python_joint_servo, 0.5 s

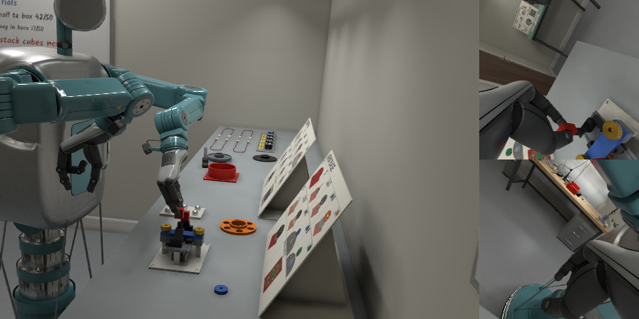R joints 111 71 -98 132 130 -107 -113, 250 -300 216, 0 0 -100, -100 2 0, 19, tips 15 23 124, 16 71 126, 6 43 74. L joints 91 0 -93 93 61 -52 4, 432 -170 135, 33 0 -95, 1 100 1, 1, tips 15 -35 124, 16 -56 125, 7 -45 63. Torso joints 283. Base. Camera 669 -1210 533, -9 97 -24, 99 11 7
right.servo_j([1.935, 1.238, -1.702, 2.307, 2.263, -1.865, -1.968])
right.gripper.move(0.019)
right.move_thumb(0.015, 0.023, 0.124)
right.move_index(0.016, 0.071, 0.126)
right.move_middle(0.006, 0.043, 0.074)
left.servo_j([1.582, 0.004, -1.619, 1.623, 1.062, -0.907, 0.066])
left.gripper.move(0.001)
left.move_thumb(0.015, -0.035, 0.124)
left.move_index(0.016, -0.056, 0.125)
left.move_middle(0.007, -0.045, 0.063)
torso.move(0.283)
base.move(0.000, 0.000, 0.000)

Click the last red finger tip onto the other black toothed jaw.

right.move_index(0.015, 0.071, 0.126)
right.move_middle(0.006, 0.044, 0.073)
left.servo_j([1.567, 0.011, -1.618, 1.614, 1.067, -0.888, 0.055])
left.move_thumb(0.020, -0.058, 0.115)
left.move_index(0.021, -0.034, 0.115)
left.move_middle(0.007, -0.044, 0.063)
